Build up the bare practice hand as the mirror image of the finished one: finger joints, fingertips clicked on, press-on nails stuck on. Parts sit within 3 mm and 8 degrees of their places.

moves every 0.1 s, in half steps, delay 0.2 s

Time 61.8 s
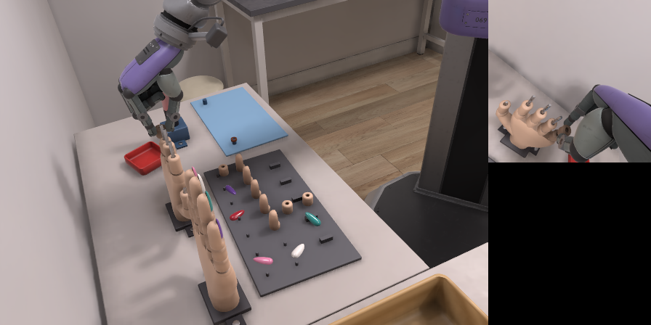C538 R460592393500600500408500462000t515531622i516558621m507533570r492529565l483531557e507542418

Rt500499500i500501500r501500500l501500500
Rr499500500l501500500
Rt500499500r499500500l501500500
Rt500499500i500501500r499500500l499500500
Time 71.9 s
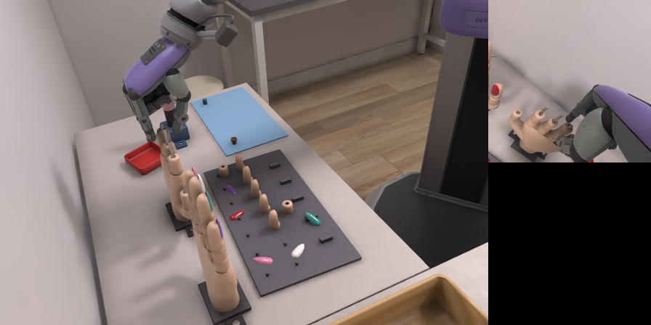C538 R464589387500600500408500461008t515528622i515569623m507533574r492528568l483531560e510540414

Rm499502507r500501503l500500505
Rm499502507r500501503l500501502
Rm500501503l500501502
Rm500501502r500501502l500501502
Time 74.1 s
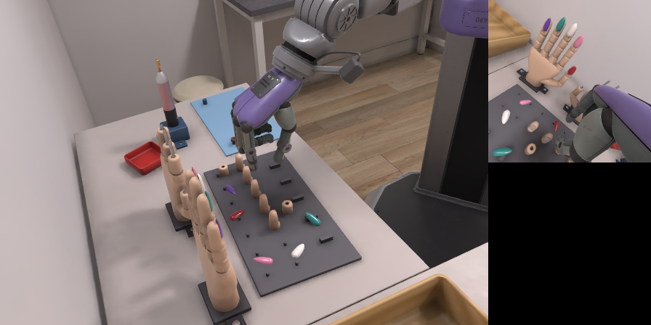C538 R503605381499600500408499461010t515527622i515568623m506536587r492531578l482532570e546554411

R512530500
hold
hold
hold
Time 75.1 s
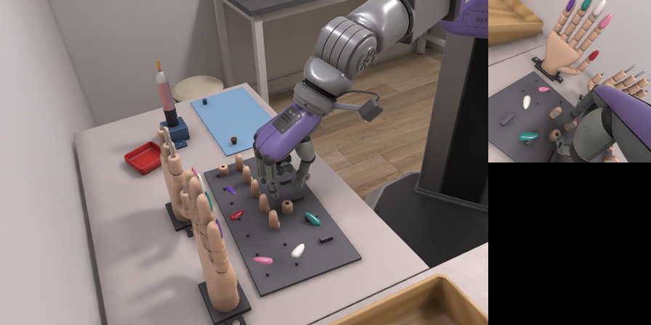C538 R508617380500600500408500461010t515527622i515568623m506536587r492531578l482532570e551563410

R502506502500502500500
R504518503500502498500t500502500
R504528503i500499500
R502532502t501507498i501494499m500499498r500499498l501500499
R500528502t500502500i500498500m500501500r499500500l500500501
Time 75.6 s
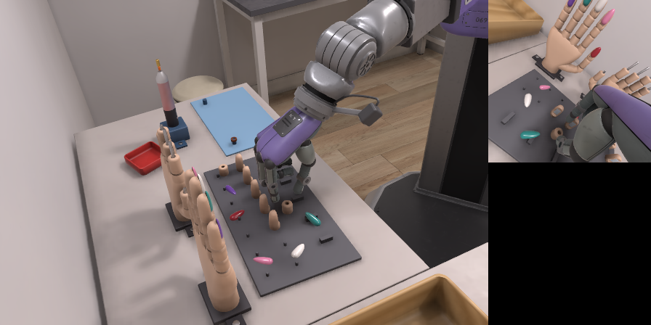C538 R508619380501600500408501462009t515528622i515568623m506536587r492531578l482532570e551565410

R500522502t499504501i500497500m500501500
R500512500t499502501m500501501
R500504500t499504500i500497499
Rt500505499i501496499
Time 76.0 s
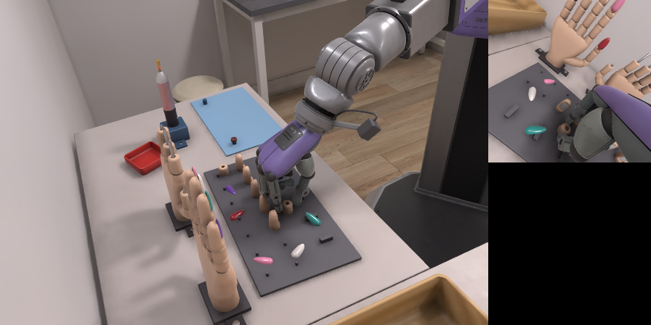C538 R508625380501600500408501462004t515532622i515565623m506537587r491531578l482532570e551570410

Rt500501499i500501500
Rt501506498i500496500m500499499r501500498l501500499
Rt501511496i501489498m500498496r501499496l502499497
Rt502514495i502485496l502499496
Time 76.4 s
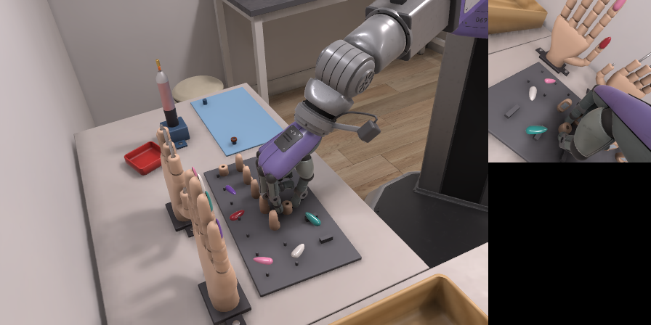C538 R508625380501600500408501462002t515534622i516564622m506537587r491531579l481532571e551570410

R500490502m500498496r500499496l502499496
R500476502t502515495i502485496m500498496r500499496l502499496
R494454501m500498496r500499496l501499496
R486432502m500499496r500499496l501499496
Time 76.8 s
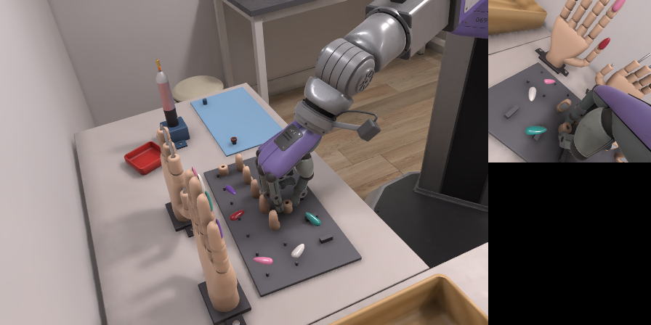C538 R508624380501600500408501462000t515535622i516562622m506534582r492530575l483531566e551570410

R471416504m500499496r500499496l501500497
R457406504m501499496r500499496l501500497
R445402504m501499496r500499496
R435406504m500499496r500499496l500500498
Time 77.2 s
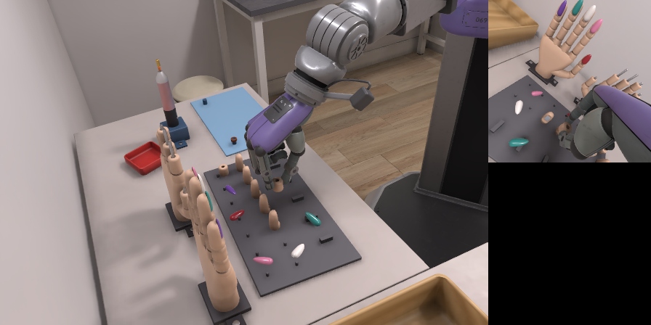C538 R504610380501600500408501462000t515536622i516563622m506533578r492529570l484530561e548560410

R426410505m500499496r500499496
R422418505500500502500
R416422508m500500497r500500497l500501499
R412428507
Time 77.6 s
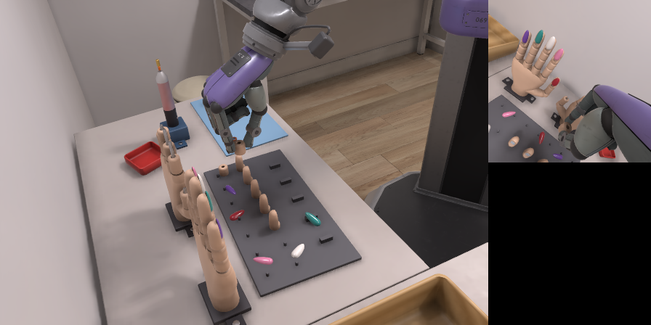C538 R490591381501600500408501462000t515536622i516562622m507532573r492528567l484530558e536544410

R418440506
R426454505
R443474506m500501499r499501498
R461494504
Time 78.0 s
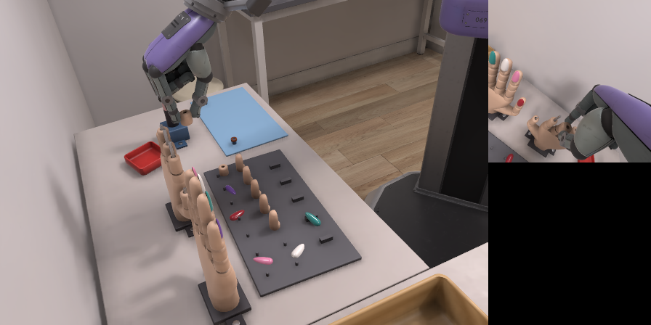C538 R473578382500600500408500462000t515536622i516562622m507532571r492528565l483531557e520531409

R481504503
hold
hold
hold
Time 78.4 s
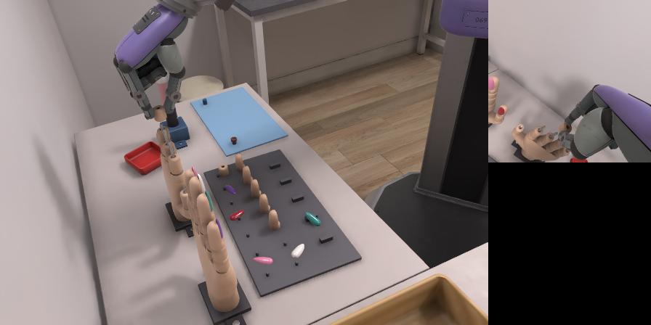C538 R466576382500600500408500462000t515536622i516562622m507533570r492529564l483531557e511529409

hold
hold
R502498500
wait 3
R502510502
R504520503
R502524502
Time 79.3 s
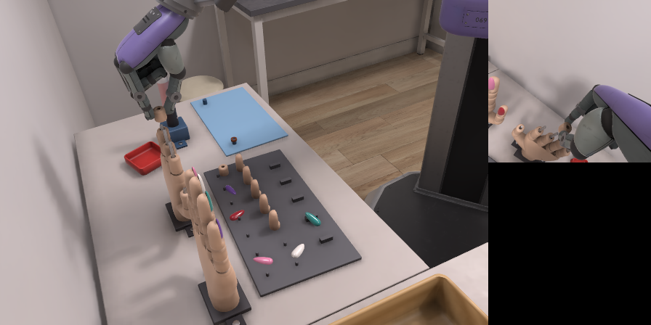C538 R466577382500600500408500462000t515536622i516562622m507533570r492529564l483531557e512530409

R502524502
R502528502
R502532502
R502528500
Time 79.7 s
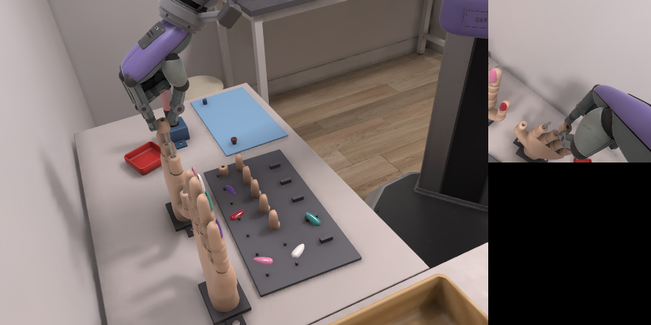C538 R466582382500600500408500462000t515536622i516563622m507533570r492529564l483531557e512534409

R502518500t502510496i502488497
R502508500t501504499i501496499r500500499
Rt500499500i500501500r500500499
Rr499500500
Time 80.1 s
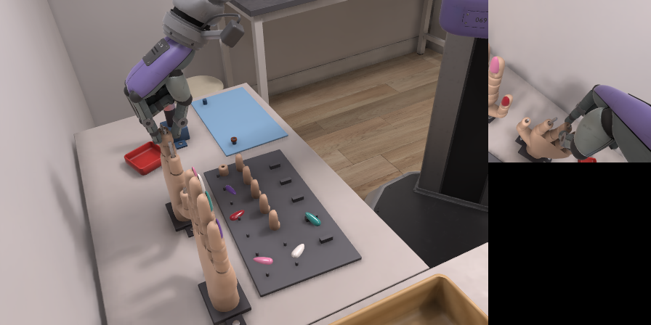C538 R466587382500600500408500462000t515536622i516563622m507533570r492529564l483531557e512539409

Rt500499500r499500500
Rt500499500i499500500r500500499
Rt500497500i499503501r500500499
Rt501493500i500505501m500500504r500500503l500500503
R500498502m500501506r500501506l500500505
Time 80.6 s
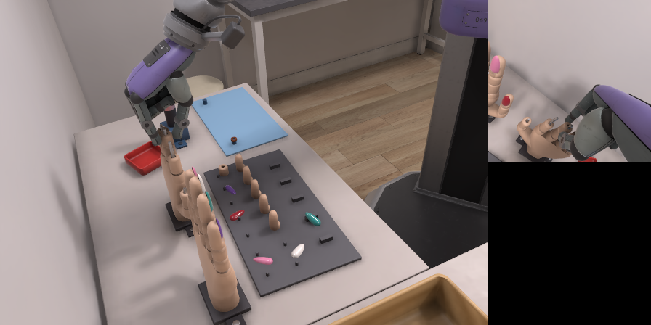C538 R466588382500600500408500462000t514534622i515565622m507533570r492529565l483531557e512539409

Rt500496500i500502500m499502511l500501510
Ri500499500m500501506l500501506
Rm500500507r500501503
Rm500502507r499501503l500501502
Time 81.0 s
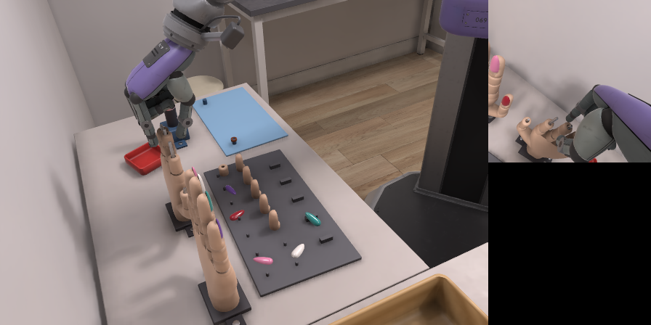C538 R466588382500600500408500462009t515528622i515569623m507533576r492529570l483531562e512539409

Rl500501503
Rr500501503
Rr500501503l500501502
Rl500501502
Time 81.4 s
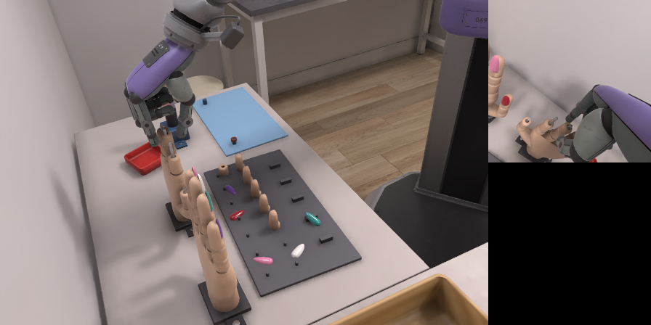C538 R466588382500600500408500462009t515527622i515568623m507535585r491530574l482532566e512539409

Rr500500502l500500504
R502490502498498500500l500500503
R503474505498494500500m500500501l500500501
R508462513498490500500l500500501
R516460527498488500500
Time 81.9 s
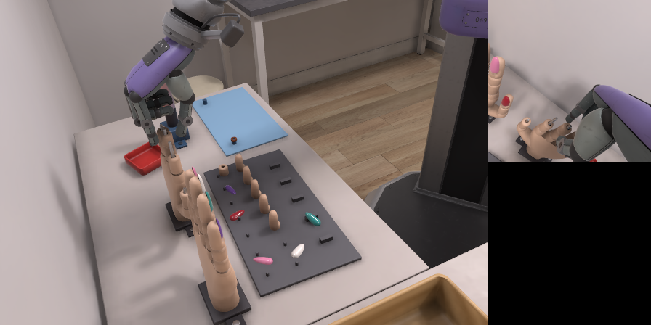C538 R466587382500600499408500461010t515527622i515568623m507536586r492531578l482532570e512539410

R524476544498484498500
R530502557498480498500
R535534562496476497500
R537566566496472497500
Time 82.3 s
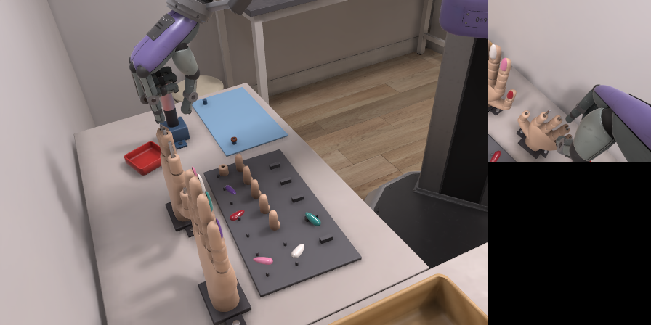C538 R470581388501600498412500452010t515527622i515568623m507536587r492531578l482532571e513533416

R535590562497468495500
R528600555495468495500
R525600546495468495500
R520594539496472497500
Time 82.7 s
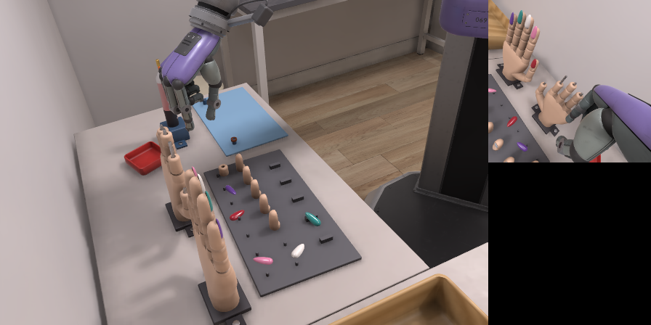C538 R477595401503600496424500435010t515527622i515568623m507536587r492531578l482532571e517544432

R514578526498476498500
R508556517498482498500
R505532509498490498500
R503514505
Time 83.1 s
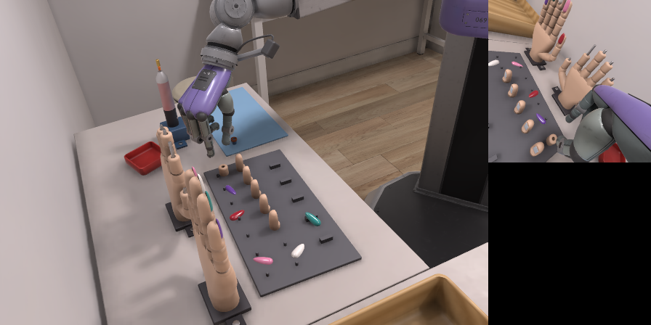C538 R480613408506600495437500422010t515527622i515568623m507536587r492531578l482532571e516560442

hold
hold
R500506500
R502518498502500500500t500502500i500498500
R502528498t500504499i500494499m500500499r500500499l501500500
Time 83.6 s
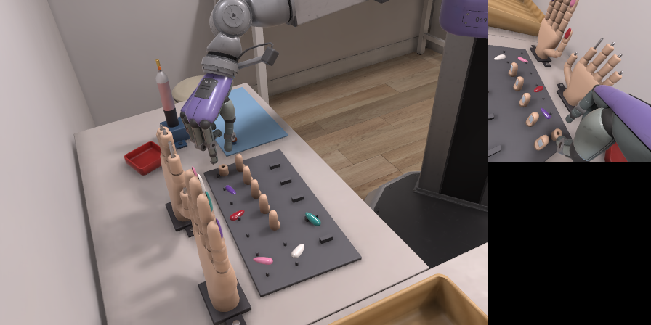C538 R481617408507600494440500420010t515527622i515568623m507536587r492531578l482532571e515564444

R502532500t500501500i500498500m500501500
R500528502t500503500i500496499
R500522500t500503501i500499500
R500512500t500504500
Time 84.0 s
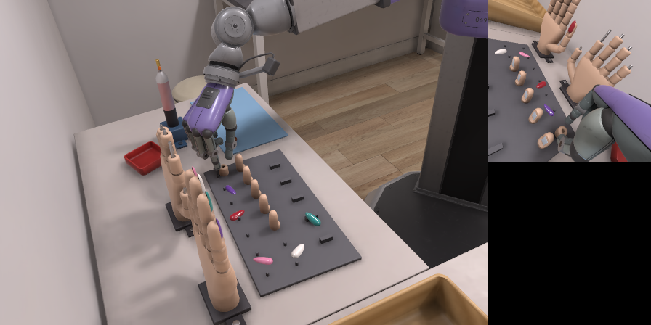C538 R481622408507600495440500420005t515530622i515564622m507536586r492531578l482532570e515568443

R502506500t500505500i500501500
Rt500505500i500498500
Rt500499500i500499500
R500498500t501504498i501494499m500499499
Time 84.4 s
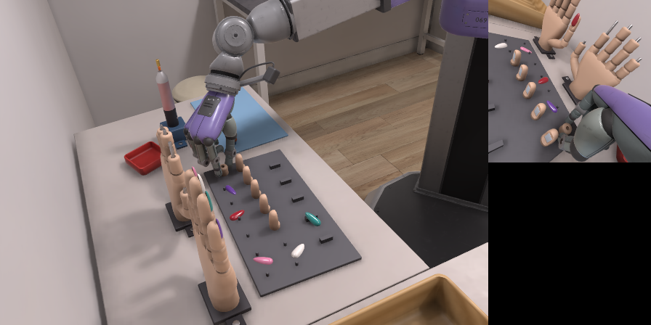C538 R481625408507600495440500420002t515533622i516564622m507537587r492531578l482532570e514571443

Rt501510496i502488498m500498496r500499496l501499497
Rt502515494i503485496
R500490500i502486496m500498496r500499496l502499496
R502476500t502516494i502485496m500498496r500499496l502500496
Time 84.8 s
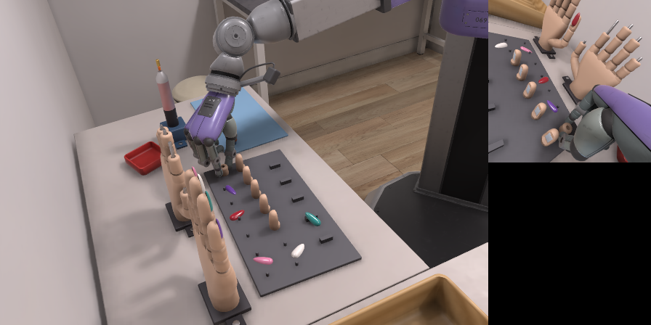C538 R481625408507600495440500420000t515534622i516562622m507536586r492531578l482532570e514571443

R500458498m500498496r500499496l502500496
R499438496m500499496r500499496l501499496
R496420487500504500500m500499496r500499496l501499496
R493406479500510500500m500499496r500499496l500499496
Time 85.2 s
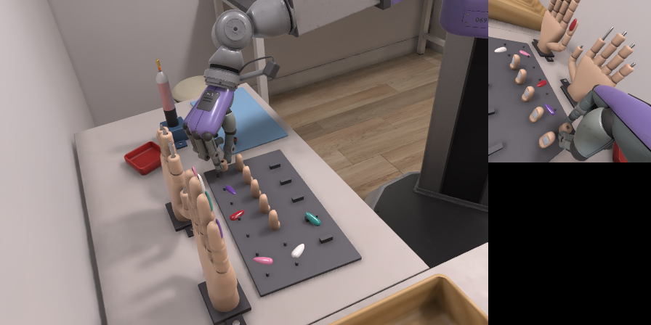C538 R481621408507600495439500420000t515534622i516561622m507533581r492530573l483531564e515568443

R489402468500518500500m500499496r500499496
R484402457500528502500i502486496m500499496r500499496
R479408448500532502500m500499496r500500496l500501499
R477414440500534500500
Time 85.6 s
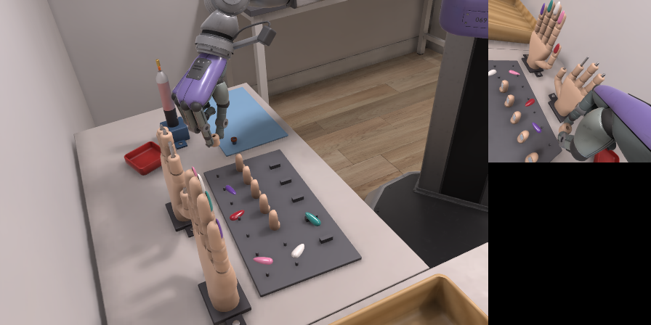C538 R479603404507600495434500425000t515534622i516561622m507532576r492528569l483530559e515553439

R474422433500534500500m500500497r500500497l501501499
R472430427500534500500
R474444429498530502500
R477460436498526502500
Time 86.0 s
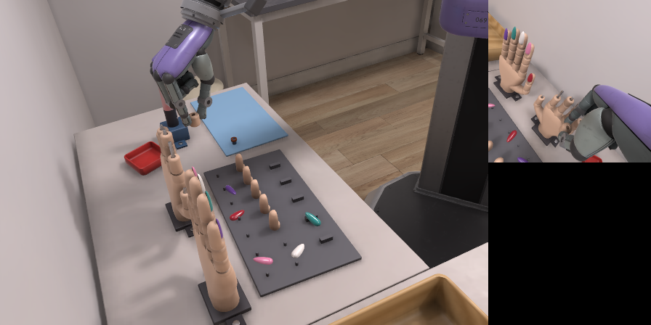C538 R474586392505600494418501442000t515534622i516561622m507531572r492528566l483531558e515538425

R481480451500518502500
R489498468500512502500
R494506483500508500500
R499504496
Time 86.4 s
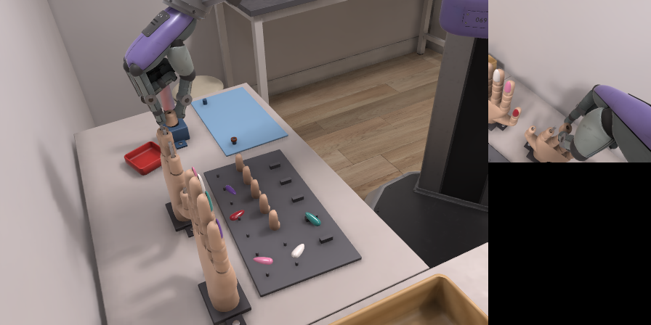C538 R469577379504600492409500458000t515534622i516561622m507532571r492528565l484531557e512531410

hold
hold
hold
R500510502498500502500
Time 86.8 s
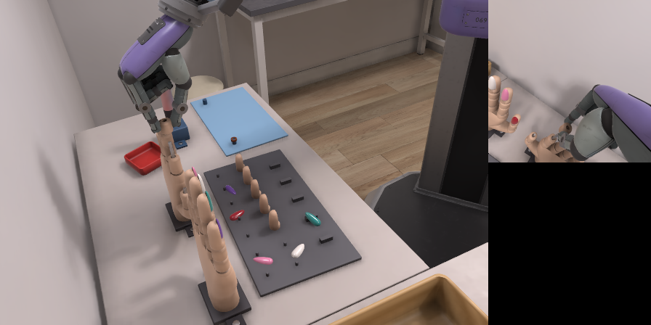C538 R468578376503600492408500461000t515534622i516561622m507532571r492528565l484531557e512531407

R500522502
R500526502
R502524502
R502528502
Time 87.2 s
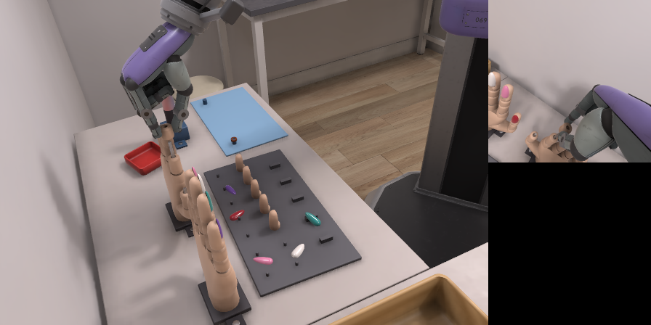C538 R468581376503600492408499461000t515534622i516561622m507532571r492528565l484531557e512534408

R502532502
R500526502
R500518500t502512496i501489497m500501499
R502510500t501504499i501496499m500500499r500500499
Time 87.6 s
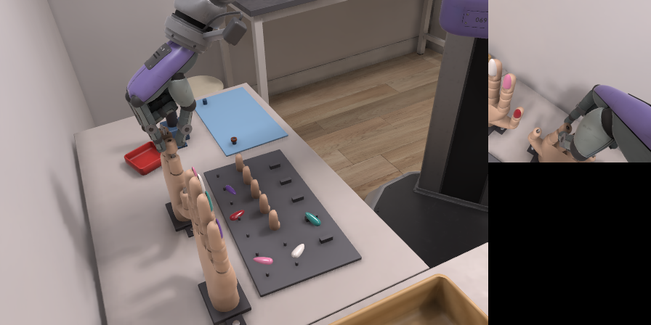C538 R468588376503600492408499461000t515534622i516561622m507532571r492528565l484531557e512539408

Rt500499500i500501500m500500501r500500501
Rm500499501r499500500
Rt500499500r500500499
Rt500499500i500501500r500500499
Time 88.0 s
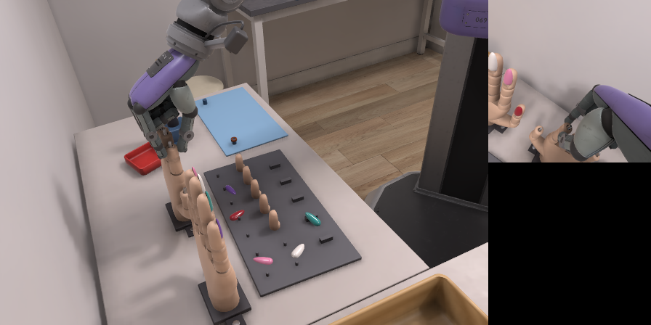C538 R468589376503600491408499461000t515533622i516563622m507532571r492528566l484531557e512541408

Rt500497500i499503501
Rt500494500i499506501m500501503r500500503l500500502
Rt500495500i499504501m500501506l499500505
Rm500503512r499502507l499501510
Rr499502506
Rr499501505l500501505
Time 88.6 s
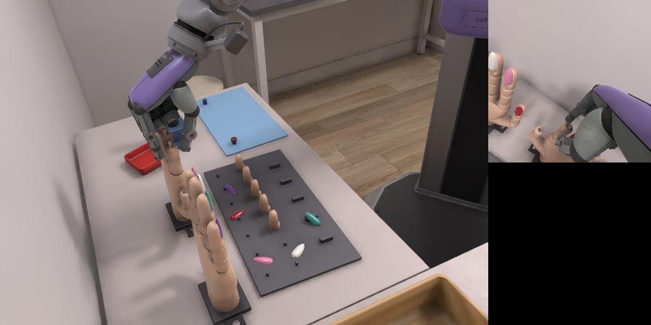C538 R468590376503600492408499461007t515528622i515568623m507532574r493528568l483531559e512541408

Rm499502505r500501503l500501502
Rr500501503l500501502
R502490502l500501502
R502476502502500500500m500501501r500501502l500501504
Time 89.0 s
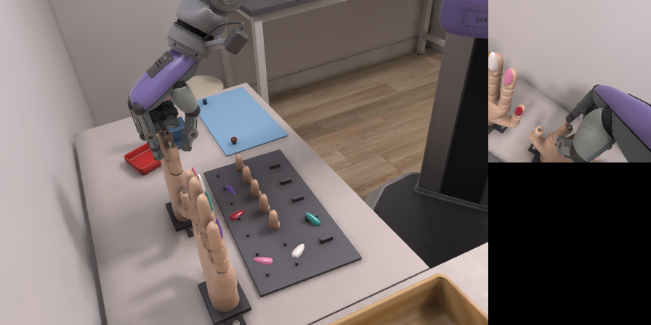C538 R468590376503600492408499461010t515527622i515568623m507535584r492530575l482532566e512541408

R508464499504500503500l500500503
R521458497506502503500l500500502
R537466493510502503500l500500501
R556482492512502504500
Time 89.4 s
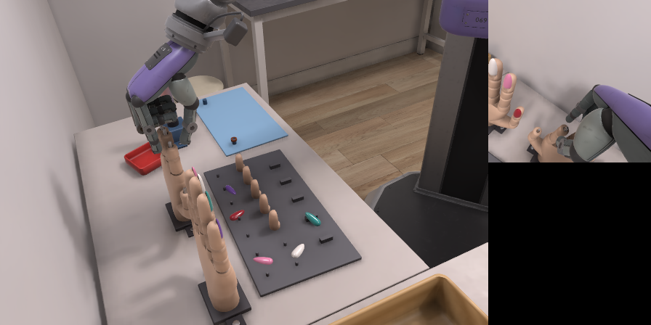C538 R469586376502600493408499461010t515527622i515568623m506536586r492531578l482532570e513538407

R572508489514504504500
R585532486514504504500
R585552486516504504500
R581568488518504505500
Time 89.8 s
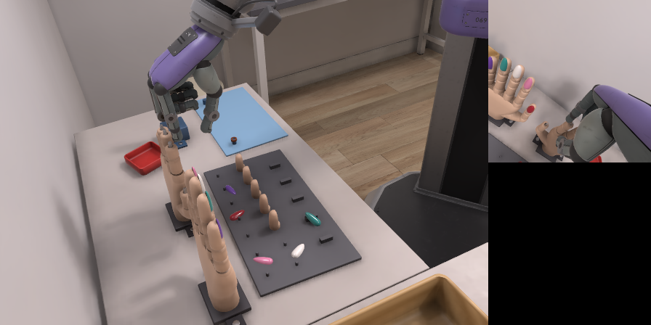C538 R479582375499600500407499463010t515527622i515568623m506536586r492531578l482532570e524535403

R572578489517504507500
R560588491517504507500
R546588493518504505500
R531582495516502504500
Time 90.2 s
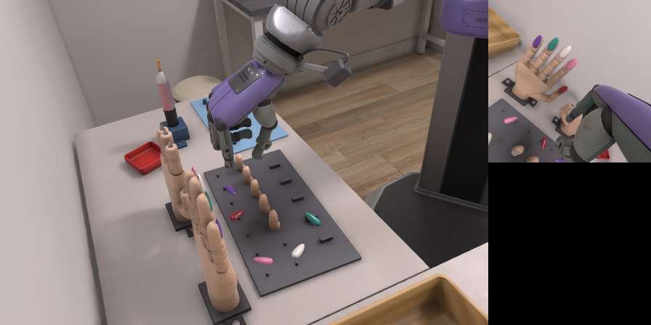C538 R495596372495599512406499466010t515527622i515568623m506536586r492531578l482532570e541546397

R519568497512502502500
R508548499508502501500
R504528501
R502512500502500500500
